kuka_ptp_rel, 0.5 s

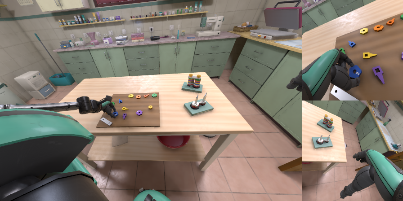R joints 106 47 -62 125 -102 106 -108, 417 -107 1144, 0 0 -100, 100 0 0, 96, tips 15 -12 123, 21 106 124, 4 106 125, -13 107 122, -28 104 102. L joints 74 117 -101 122 39 -29 88, 343 522 823, 18 -18 -97, -71 -70 0, 22, tips 15 -20 124, 15 -70 125, 6 -43 69, -9 -40 61, -21 -40 55. Torso joints 233. Base. Head 34 34. Camera 133 50 1292, 60 46 -65, 56 -83 -8

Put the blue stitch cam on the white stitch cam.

R: PTP_REL {A1 -0.03, A2 -0.05, A3 -0.07, A4 -0.11, A5 -0.07, A6 -0.05, A7 -0.06}
L: PTP_REL {A1 -1.59, A2 -2.47, A3 9.96, A4 5.31, A5 7.26, A6 -8.12, A7 -3.89}
L: GRIP(6.7)
L: SET_index({index_x -0.1, index_y -2.5, index_z 0.4})
L: SET_middle({middle_x 0.1, middle_y -1.0, middle_z -2.8})
L: SET_ring({ring_x -0.8, ring_y -1.5, ring_z -1.3})
L: SET_little({little_x -0.2, little_y -0.9, little_z -1.7})
